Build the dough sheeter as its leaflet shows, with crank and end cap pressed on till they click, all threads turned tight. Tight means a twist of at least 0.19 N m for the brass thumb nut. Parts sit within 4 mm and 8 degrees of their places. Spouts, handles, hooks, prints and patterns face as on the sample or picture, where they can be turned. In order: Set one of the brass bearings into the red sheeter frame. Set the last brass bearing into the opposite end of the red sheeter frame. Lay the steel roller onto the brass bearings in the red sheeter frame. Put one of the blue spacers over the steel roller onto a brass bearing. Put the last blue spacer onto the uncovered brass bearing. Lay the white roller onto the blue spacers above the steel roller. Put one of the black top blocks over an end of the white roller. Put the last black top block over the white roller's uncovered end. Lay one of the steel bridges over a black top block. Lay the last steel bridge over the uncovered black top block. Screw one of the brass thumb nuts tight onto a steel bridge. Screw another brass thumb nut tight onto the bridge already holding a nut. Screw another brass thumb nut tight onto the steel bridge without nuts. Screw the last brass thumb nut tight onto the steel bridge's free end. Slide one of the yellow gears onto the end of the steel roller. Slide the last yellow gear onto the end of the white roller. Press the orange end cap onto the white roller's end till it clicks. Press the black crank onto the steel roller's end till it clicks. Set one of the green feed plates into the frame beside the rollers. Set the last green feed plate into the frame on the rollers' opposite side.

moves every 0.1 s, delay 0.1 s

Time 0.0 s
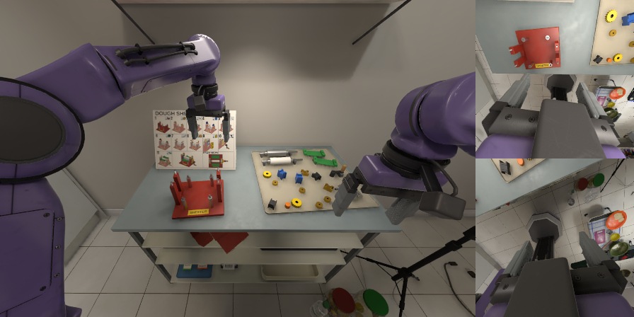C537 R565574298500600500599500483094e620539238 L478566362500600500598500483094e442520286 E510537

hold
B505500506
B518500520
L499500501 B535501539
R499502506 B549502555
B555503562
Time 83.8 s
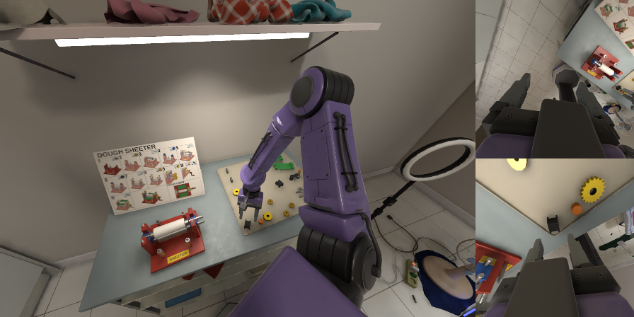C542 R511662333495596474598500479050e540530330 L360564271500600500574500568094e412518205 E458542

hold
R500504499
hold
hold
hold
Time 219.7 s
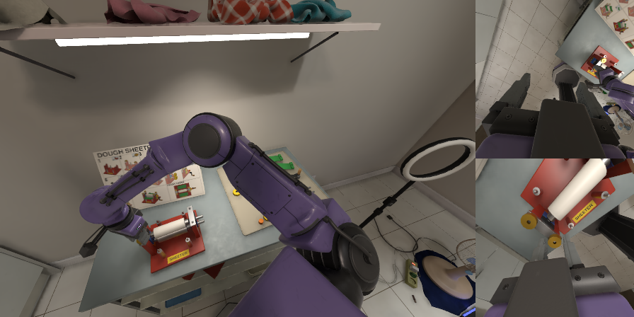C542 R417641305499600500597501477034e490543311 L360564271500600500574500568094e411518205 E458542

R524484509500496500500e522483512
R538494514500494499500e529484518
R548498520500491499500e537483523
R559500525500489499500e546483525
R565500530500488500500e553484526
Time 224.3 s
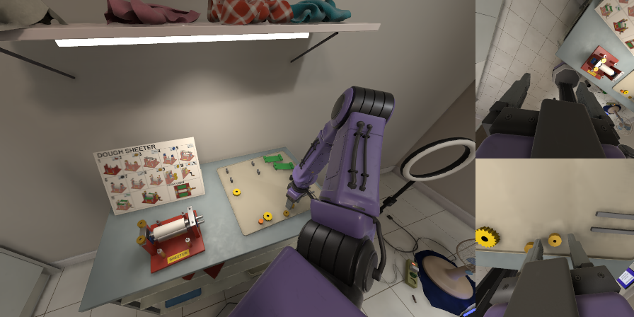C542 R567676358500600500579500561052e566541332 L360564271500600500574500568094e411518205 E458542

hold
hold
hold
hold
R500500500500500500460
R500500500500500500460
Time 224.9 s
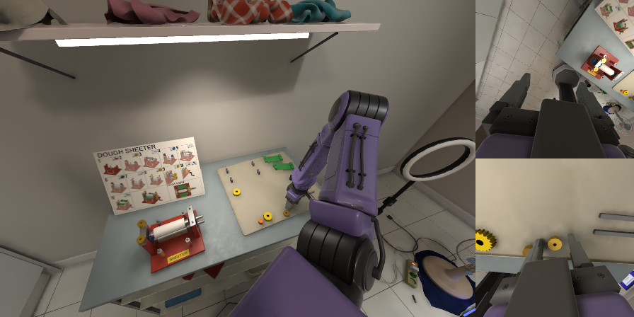C542 R567678358500600500579500561047e566542333 L360564271500600500574500568094e411518205 E458542

R500500499500500500460
R500499499500500500490
R500499499500500500490
R500500500500500500490
R500500500
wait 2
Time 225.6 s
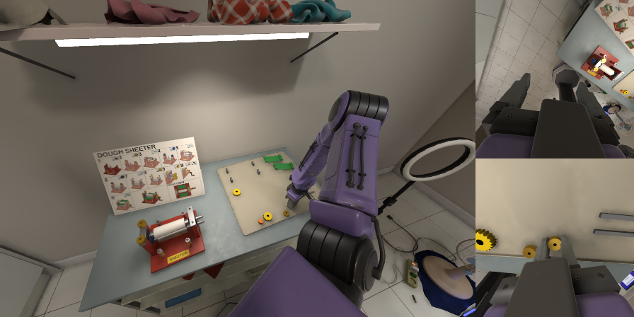C542 R567678358500600500579500561026e566542333 L360564271500600500574500568094e411518205 E458542

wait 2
R500494500
R500487500
R500473500
R499460500
R498446501500498499500
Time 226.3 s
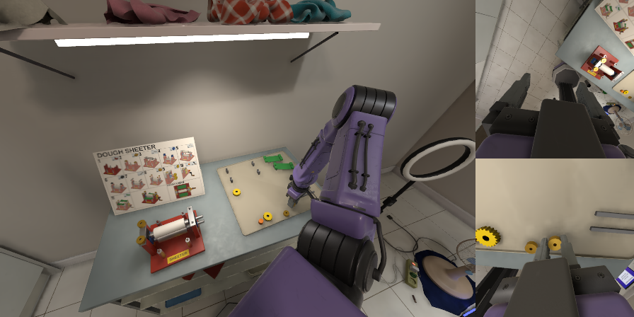C542 R567672358500600500579500561026e566539331 L360564271500600500574500568094e411518205 E458542

R495440501500495499500e489458465
R490445504499489500500e483463469
R484456506499484500500e479473478
R476473510499476500500e476484491
R468485513500468500500e477493499
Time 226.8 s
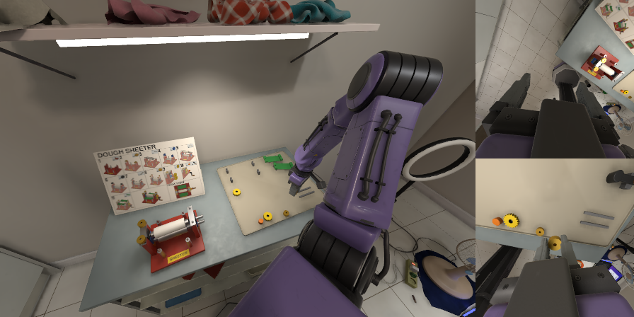C542 R563649360500600500570500571026e561523319 L360564271500600500574500568094e411518205 E458542

R457493515500459500500
R448494515500452501500
R440493514500447501500
R437492511500445501500
R434491506500444500500
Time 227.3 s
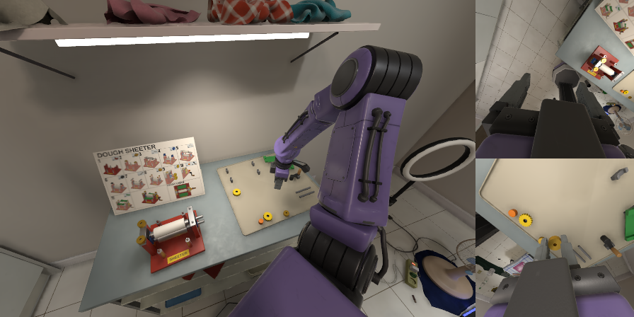C542 R539645366500600500502500600026e553522320 L360564271500600500574500568094e411518205 E458542

R432490501500444500500
R431489494500444501500
R432487488500444501500
R434487482500445501500
R436487478500445501500
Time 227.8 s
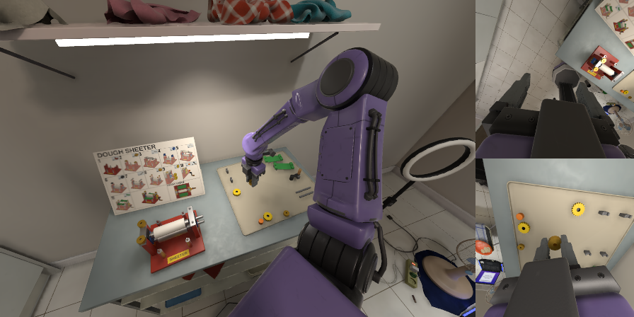C542 R510640364500600500425500566026e548523322 L360564271500600500574500568094e411518205 E458542

R439488473499445501500
R443489470499444500500e494510511
R447490468499444500500
R451491467499444501500
R454493467499445501500
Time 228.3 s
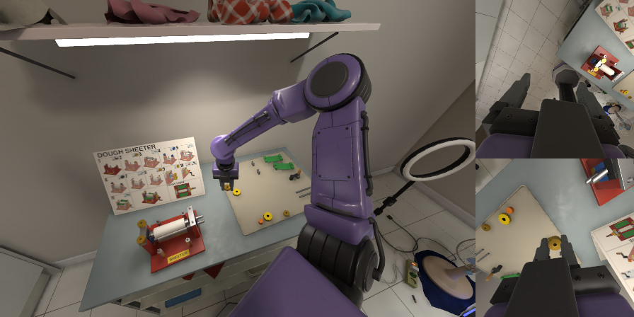C542 R485635351501600500401501487026e544527326 L360564271500600500574500568094e411518205 E458542

R456494467499445501500
R456496471500445500500
R454497475499446500500
R455499481499449500500
R457500485499454501500
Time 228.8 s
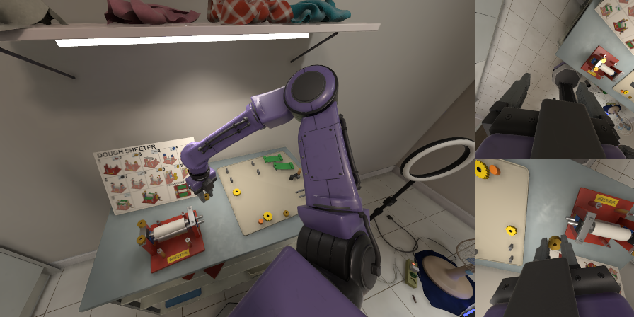C542 R465633339502600500443501418026e534533331 L360564271500600500574500568094e411518205 E458542

R463501490500462501500
R470503493500470501500
R479510495500479501500
R487517497500486500500
R493519498500493500500
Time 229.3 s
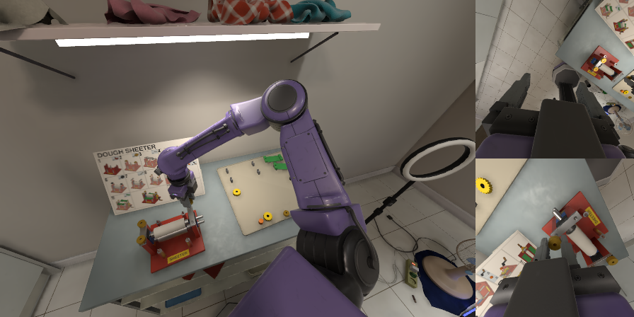C542 R452636335501600500485500401026e524540334 L360564271500600500574500568094e411518205 E458542

R497515500500497500500
R499509500
hold
hold
hold
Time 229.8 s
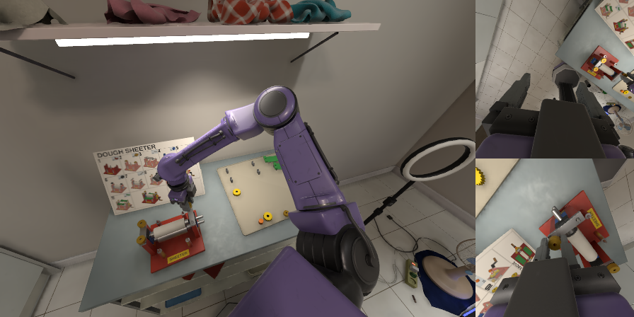C542 R451641335501600500487500401026e522542335 L360564271500600500574500568094e411518205 E458542

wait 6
R500502500
R501504501
R501506501
R501506501
R500506500
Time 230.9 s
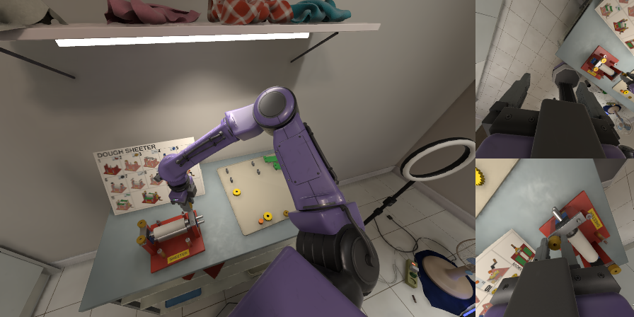C542 R451642335501600500487500401026e522542335 L360564271500600500574500568094e411518205 E458542

R500506500
R500504500
R500503500
hold
hold
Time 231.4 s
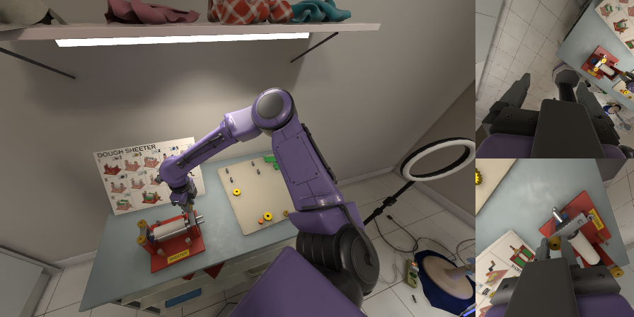C542 R451644336501600500487500401025e521543335 L360564271500600500574500568094e411518205 E458542

hold
R501502500500514500500
R501502500500529500500
R500502500500547500500
R500502499501556499500
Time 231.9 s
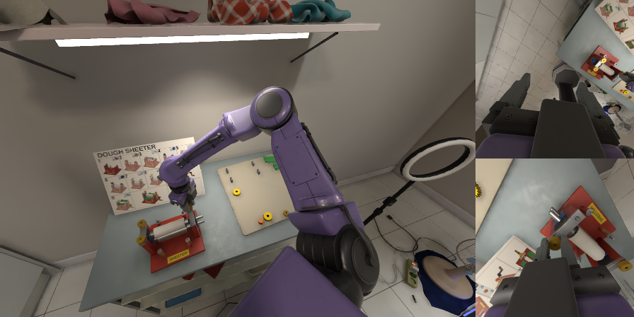C542 R451644336501600499461500408025e520541333 L360564271500600500574500568094e411518205 E458542

R500502500501562499500
R500502500501564499500
R500502500501565500500
R500502500501565499500
R500502500501565499500
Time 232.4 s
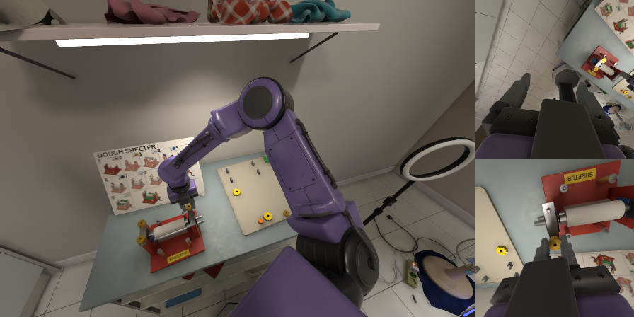C542 R451644336500600499405500469025e514534326 L360564271500600500574500568094e411518205 E458542

R500502500501565499500
R500502500501565499500
R500502500501564499500
R500502500501564499500
R500502500501564499500
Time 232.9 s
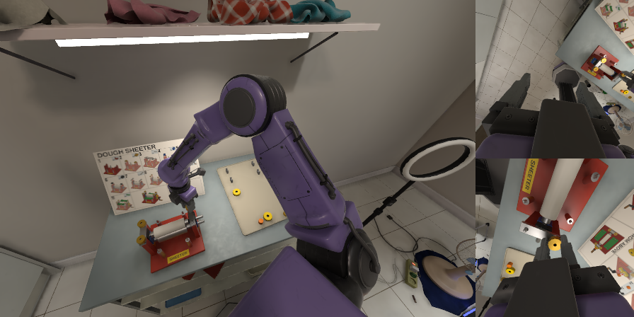C542 R451644335500600499421500562025e506529315 L360564271500600500574500568094e411518205 E458542

R500501500501565499500
R500501500500565499500
R500501501500565499500
R500501501500565499500
R500501501500564499500e488502485
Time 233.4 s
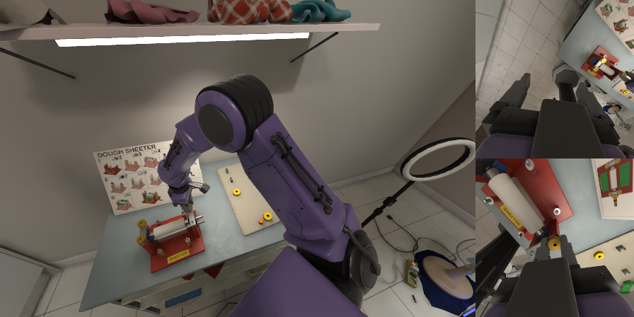C542 R451644336500600500507500600025e499527304 L360564271500600500574500568094e411518205 E458542

R500501501500564499500e493501492
R501501501501564500500e498501498
R501501500501564500500e499500499
R501501500501564500500e500501500
R501501500501564499500e499501500
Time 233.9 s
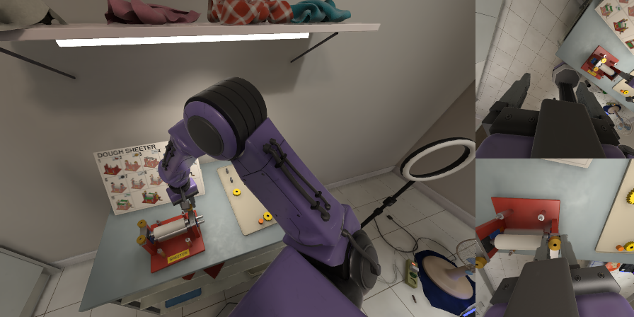C542 R451644336501600499587500550025e496528300 L360564271500600500574500568094e411518205 E458542

R501501500501564499500e499501500
R501501500501564499500e498501499
R501501500501564499500e498501498
R501501500501562499500e498501498
R501501500501556499500e498501499
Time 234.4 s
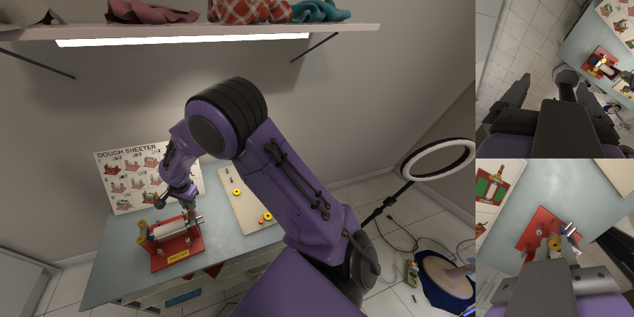C542 R451644336500600499590499456025e496528301 L360564271500600500574500568094e411518205 E458542

R501501500501547499510e498501498
R500501500501530499509
R500501500
hold
R500500500500500500500
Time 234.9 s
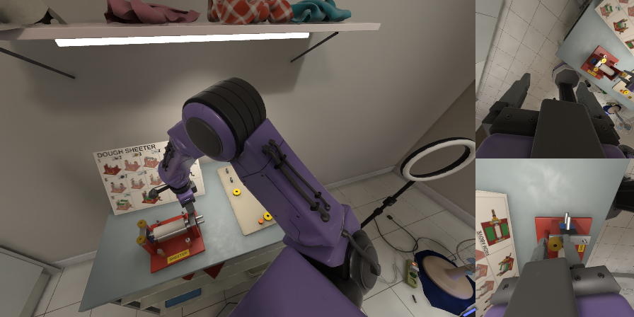C542 R451644336501600500556499417034e495528300 L360564271500600500574500568094e411518205 E458542

hold
hold
hold
R500500500500485500500
R500500500499469500500
R500500500499450500500
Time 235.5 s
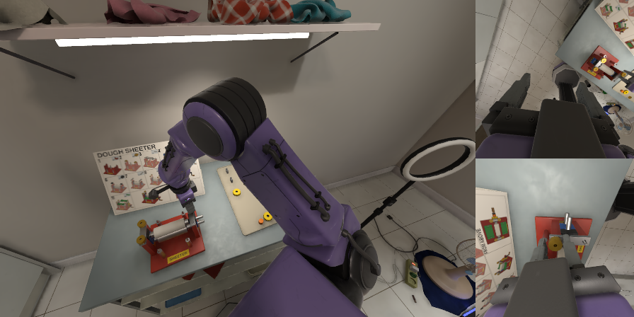C542 R451644336501600500568499426034e496528301 L360564271500600500574500568094e411518205 E458542

R500500500499441500500
R500500500499434500500
R500500500499433500500e518503527
R500500500500432500500
R500500500500433500500
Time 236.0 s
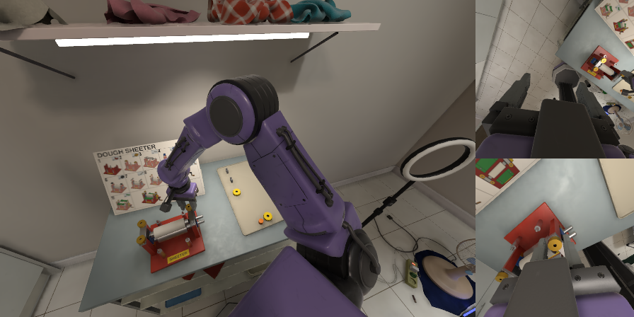C542 R451644336501600500599499513034e503529312 L360564271500600500574500568094e411518205 E458542

R500500500499433500500e520509528
R500500500499433500500
R500500500499432500500
R500500500499432500500
R500500499499432500500e519517526
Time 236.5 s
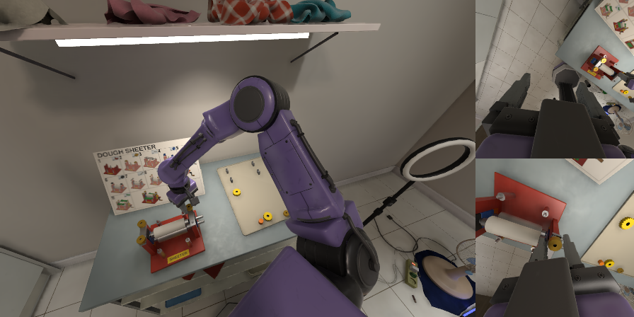C542 R451645336501600500548500588034e510532321 L360564271500600500574500568094e411518205 E458542

R500500499499433500500
R500500499499433500500
R500500500499433500500e517520521
R500500500499433500500
R500500500499432501500
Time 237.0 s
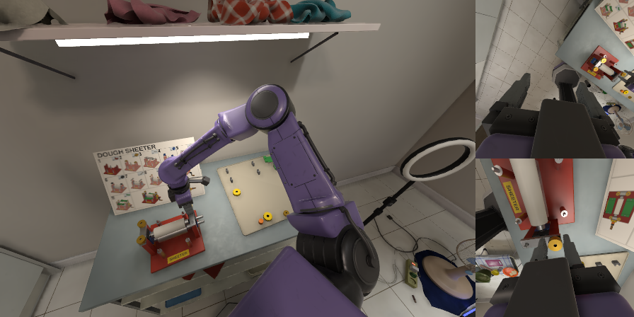C542 R451644335501600499450501587034e518540332 L360564271500600500574500568094e411518205 E458542

R501500499500432501500e515521517
R501500499500432501500
R501500499500433500500
R501500500499433500500e510522512
R500500500499432500500
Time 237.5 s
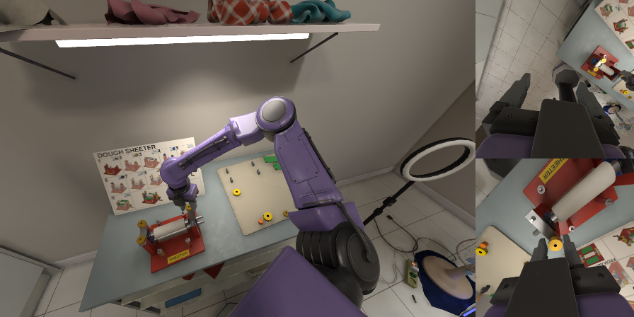C542 R451645335501600500400501491034e525551340 L360564271500600500574500568094e411518205 E458542

R500500501499432500500
R500500501499432500500e508520508
R501500500499434500500
R501500500499440500500
R500500500500450501500
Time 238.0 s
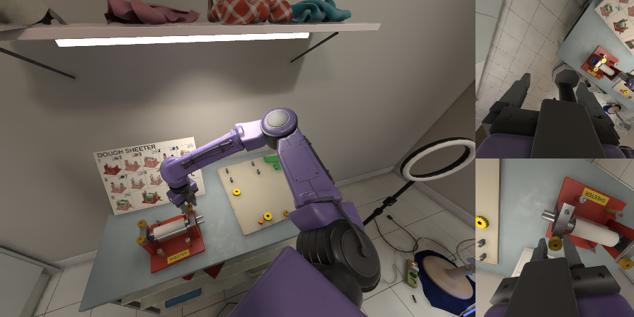C542 R451644336501600500447500415034e528558343 L360564271500600500574500568094e411518205 E458542

R500500500500469500500
R500500500500485500500
hold
R500500500500500500466
hold
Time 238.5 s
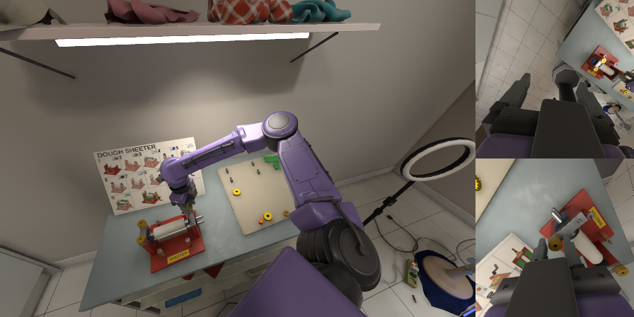C542 R451644336501600500481500402032e529561344 L360564271500600500574500568094e411518205 E458542

hold
R500500500
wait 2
R500500500500515500500e500500500
R500500500500531500500
R500500499501549500500
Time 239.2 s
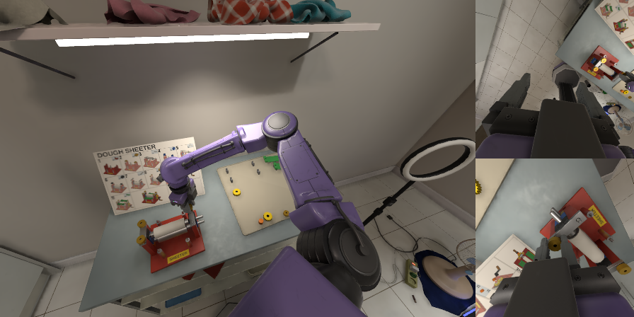C542 R451644335501600500466500406025e529560344 L360564271500600500574500568094e411518205 E458542

R500500499501559500500e495485495
R500500500501566500500
R500500500501568500500
R500500500501568500500e490481491
R500500500501568499500
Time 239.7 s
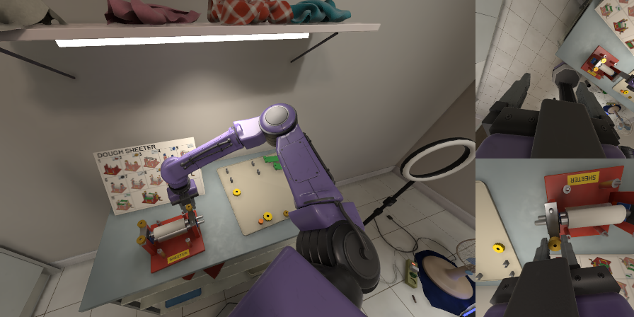C542 R451645335501600499407500464025e527554342 L360564271500600500574500568094e411518205 E458542

R500500500501568499500
R500500500501568499500e487479487
R500500500501568499500
R500500501501568499500
R500500501501568499500e485479482
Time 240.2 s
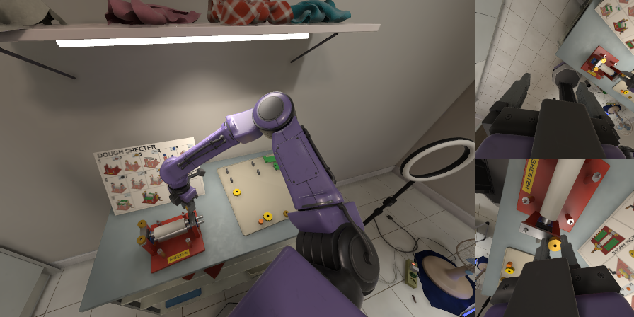C542 R451645335501600499428501569025e521544335 L360565271500600500574500568094e411518205 E458542

R501500501501568499500
R501500501501568500500
R501500501501567500500e483481478
R501500500501567499500
R501500500501568499500
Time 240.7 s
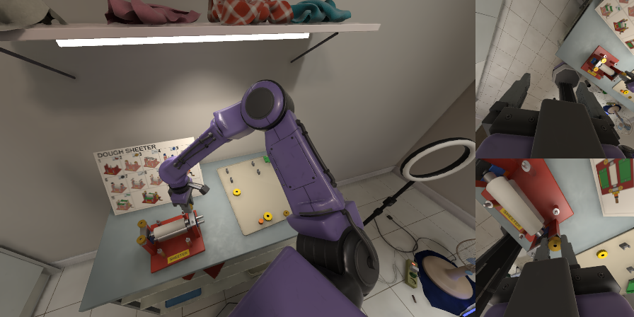C542 R451645336500600499523501597025e514535327 L360564271500600500574500568094e411518205 E458542

R501500500501568499500e480485474
R501500500501568499500
R501500500501567499500
R501500500501567499500
R501500500501567499500e481493472
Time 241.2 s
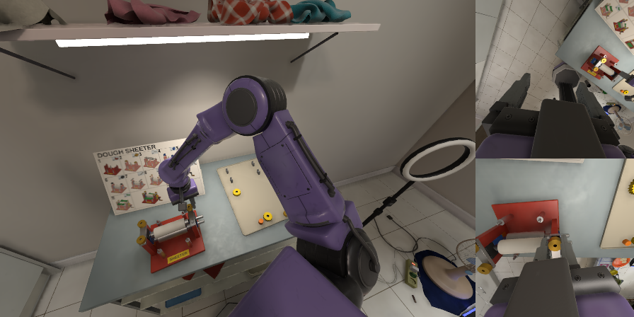C542 R451645336500600499592500540025e507530317 L360564271500600500574500568094e411518205 E458542

R501500500501568499500
R501500500501568499500
R501500500501566499500
R501500500501559499500e484499478
R501500500501549499510
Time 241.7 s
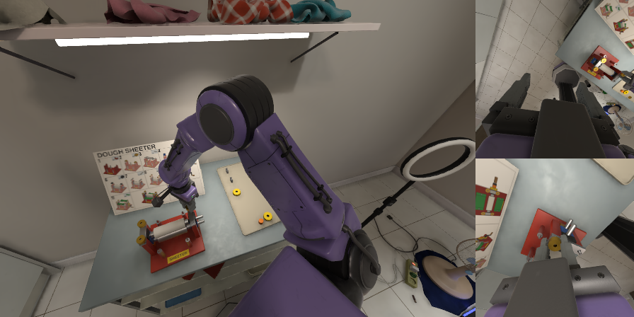C542 R451645336500600500582499442025e499528305 L360564271500600500574500568094e411518205 E458542

R500499500500531499508
R500499500500515500500
R500499500500504500500
hold
hold
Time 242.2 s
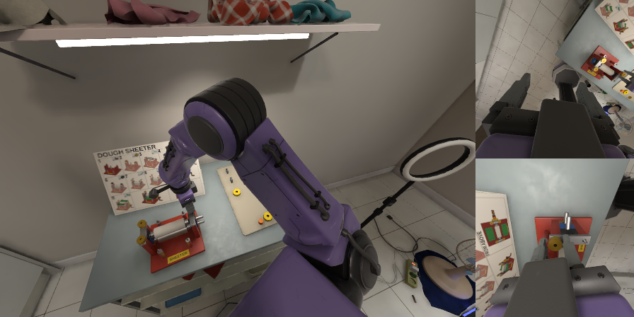C542 R451645336501600500555499417033e496528301 L360564271500600500574500568094e411518205 E458542

R500500500500484500500
R500500500500468500500
R500501500499450500500
R500501500499441500500
R500500500499435500500
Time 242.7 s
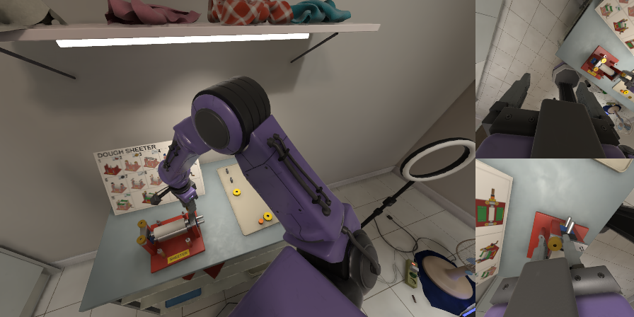C542 R451645336501600500584499445033e498528304 L360564271500600500574500568094e411518205 E458542

R500499500499433500500e519504527
R500500500499432500500
R500500500499432500500
R500500500499433500500
R500500500499433500500e520511528
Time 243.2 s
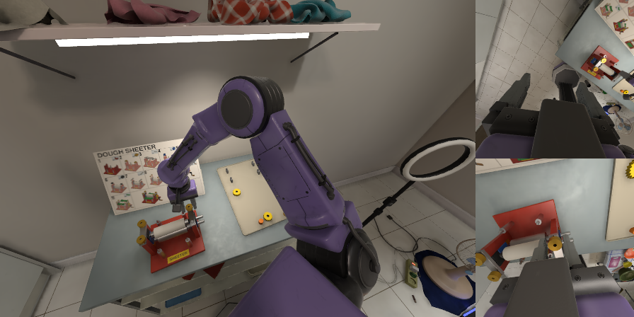C542 R451645336501600499585499552033e507530317 L360564271500600500574500568094e411518205 E458542

R500500500499433500500
R499500500499432501500
R500500500499432501500
R500500499499433500500e518519524
R500500499500433500500
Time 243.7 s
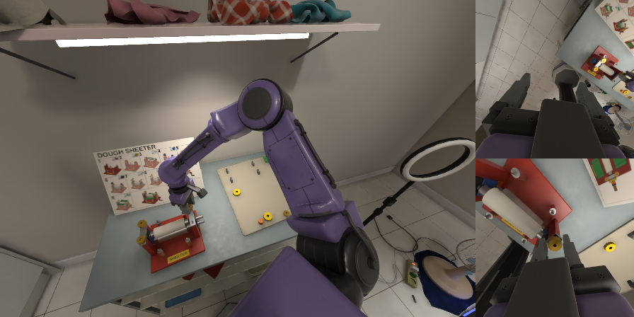C542 R451645336501600499509501600033e514535327 L360564271500600500574500568094e411518205 E458542

R500500499500433500500
R500500499499432500500
R501500499499432500500e515522518
R500500500499432500500
R501500500499433501500
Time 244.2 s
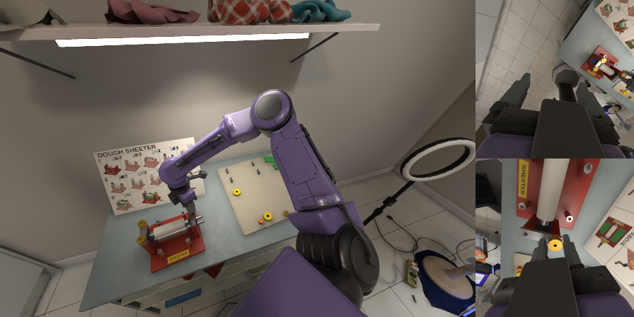C542 R451645335501600500414501550033e522546337 L360564271500600500574500568094e411518205 E458542

R500500500499433501500e512521513
R501500499499433500500
R501501500500432500500e510522511
R500500500500432500500
R500500500499432500500
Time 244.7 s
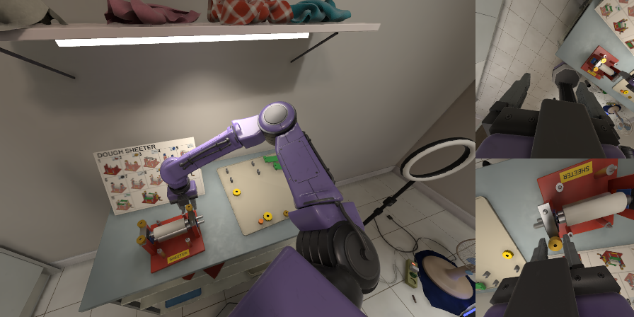C542 R451645335501600500412501452033e527555342 L360564271500600500574500568094e411518205 E458542

R500500500499434500500e507518507
R501500500499440500500
R500500500499450500500
R500500500499469500500
R500500500500485500500
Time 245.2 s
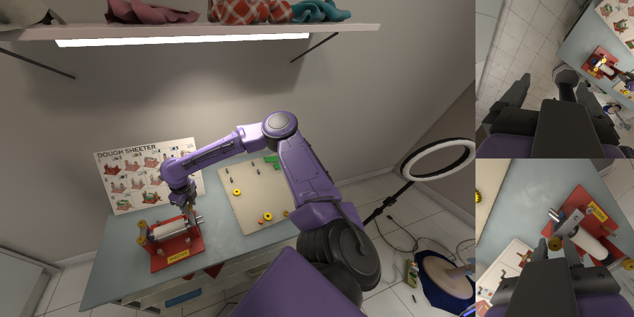C542 R451645335502600500478500403033e529561344 L360564271500600500574500568094e411518205 E458542

hold
R500500500500500501467
hold
hold
R500500500500500500500
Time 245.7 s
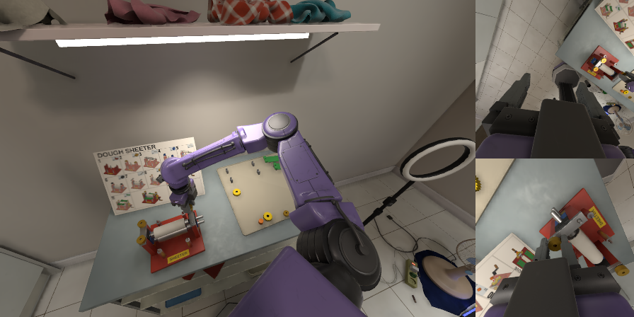C542 R451645336501600500481500402026e529561344 L360564271500600500574500568094e411518205 E458542

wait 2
R500500500500515500500e500500500
R500500500500531500500
R500500499500550500500
R500500499500559500500
R500500500501566500500e492482493
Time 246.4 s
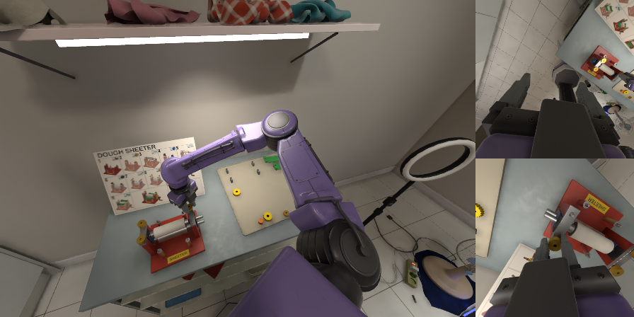C542 R451645335501600500437500423026e528558343 L360564271500600500574500568094e411518205 E458542

R500500500501567500500
R500500500501568500500
R500500500501568499500e490481490
R500500500501568499500
R500500500501568499500
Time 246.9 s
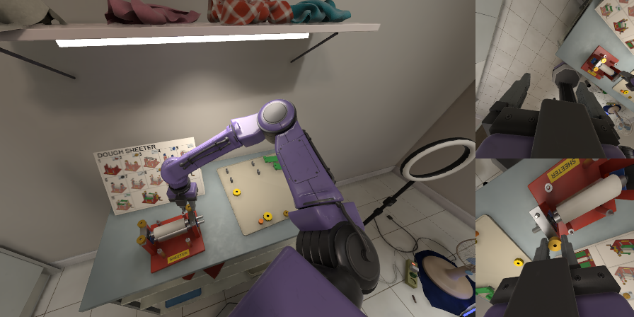C542 R451645335500600499400500504026e525551340 L360564271500600500574500568094e411518205 E458542

R500500500501568499500e486479486
R500500500501568499500
R500500501501568499500
R501500501501568499500e484480481
R501500501501568499500
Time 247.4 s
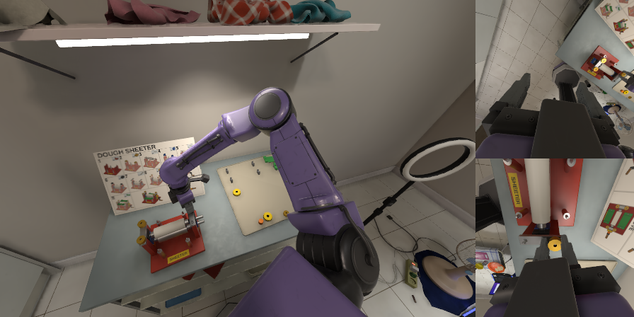C542 R451645335500600499462501593026e518540333 L360564271500600500574500568094e411518205 E458542

R501500501501567499500
R501500500501567499500
R501500500501568499500e481483476
R501500500501568499500
R501500500501568499500
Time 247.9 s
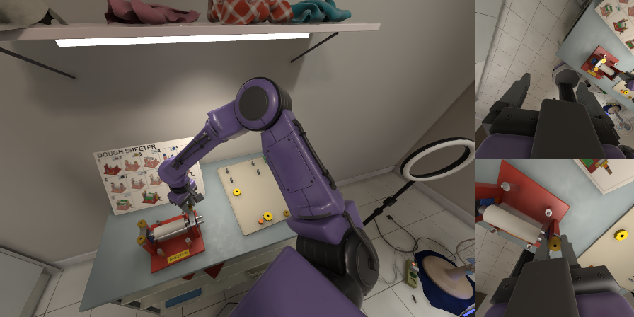C542 R451645336500600499560501580026e511533323 L360564271500600500574500568094e411518205 E458542

R501500500501567499500
R501500500501567499500
R501500500501567499500e480493473
R501500500501568498500
R501500500501568498500
